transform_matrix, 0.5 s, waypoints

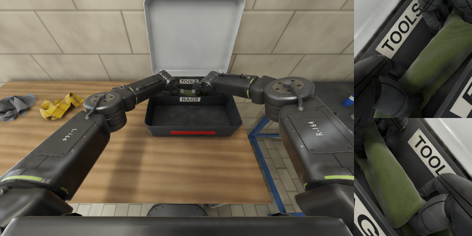R 706 -111 24, 5 1 -100, 96 28 6, 1, tips 15 37 101, 17 54 104, 4 48 103, -10 49 102, -23 50 92. L 710 4 24, 5 -1 -100, -94 34 -5, 0, tips 16 -36 101, 18 -50 104, 4 -48 103, -11 -46 102, -23 -48 92. Base. Head 0 52. Camera 130 -1 548, 61 0 -79, 0 -100 0
right matrix: -0.279 0.959 0.053 0.706 0.960 0.278 0.015 -0.111 -0.001 0.055 -0.998 0.024; gripper: 0.001; thumb: 0.015 0.037 0.101; index: 0.017 0.054 0.104; middle: 0.004 0.048 0.103; ring: -0.010 0.049 0.102; little: -0.023 0.050 0.092
left matrix: -0.341 -0.939 0.048 0.710 -0.940 0.341 -0.011 0.004 -0.006 -0.049 -0.999 0.024; gripper: 0.000; thumb: 0.016 -0.036 0.101; index: 0.018 -0.050 0.104; middle: 0.004 -0.048 0.103; ring: -0.011 -0.046 0.102; little: -0.023 -0.048 0.092
base: 0.000 0.000 0.000
head: 0.000 0.907

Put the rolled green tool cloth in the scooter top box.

right matrix: -0.283 0.958 0.053 0.704 0.959 0.283 0.013 -0.111 -0.003 0.055 -0.998 0.024; gripper: 0.024; thumb: 0.012 0.021 0.104; index: 0.018 0.055 0.105; middle: 0.004 0.057 0.105; ring: -0.010 0.055 0.102; little: -0.023 0.057 0.092
left matrix: -0.343 -0.938 0.048 0.707 -0.939 0.343 -0.011 0.005 -0.006 -0.049 -0.999 0.023; gripper: 0.024; thumb: 0.012 -0.021 0.105; index: 0.017 -0.056 0.105; middle: 0.003 -0.056 0.105; ring: -0.011 -0.055 0.102; little: -0.023 -0.057 0.092
